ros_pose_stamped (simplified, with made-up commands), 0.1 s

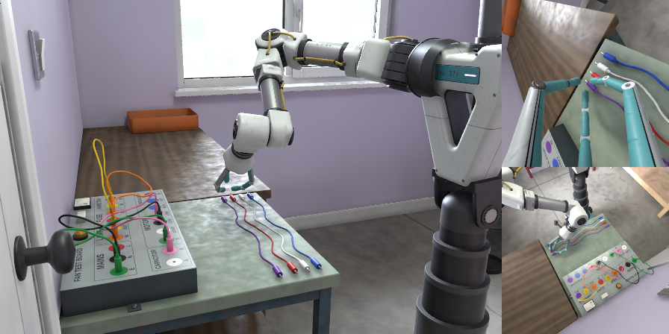R 439 -451 55, 0 -71 -70, 1 70 -71, 21, tips 0 -17 200, 14 9 200, -15 8 200. Base. Camera 767 720 474, -31 -91 -29, -95 32 -1
pose: {position: {x: 0.4390, y: -0.4506, z: 0.0545}, orientation: {x: 0.007, y: 0.922, z: -0.386, w: 0.001}}
gripper: {position: 0.0210}
thumb: {thumb_x: 0.0000, thumb_y: -0.0170, thumb_z: 0.1996}
index: {index_x: 0.0144, index_y: 0.0086, index_z: 0.1998}
middle: {middle_x: -0.0146, middle_y: 0.0083, middle_z: 0.1996}
base: {forward: 0.0000, left: 0.0000, turn_left: 0.000}

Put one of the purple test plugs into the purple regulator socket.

pose: {position: {x: 0.4391, y: -0.4503, z: 0.0465}, orientation: {x: 0.007, y: 0.923, z: -0.384, w: 0.003}}
gripper: {position: 0.0213}
thumb: {thumb_x: 0.0000, thumb_y: -0.0172, thumb_z: 0.1997}
index: {index_x: 0.0148, index_y: 0.0090, index_z: 0.1999}
middle: {middle_x: -0.0150, middle_y: 0.0081, middle_z: 0.1993}
base: {forward: 0.0000, left: -0.0001, turn_left: 0.000}
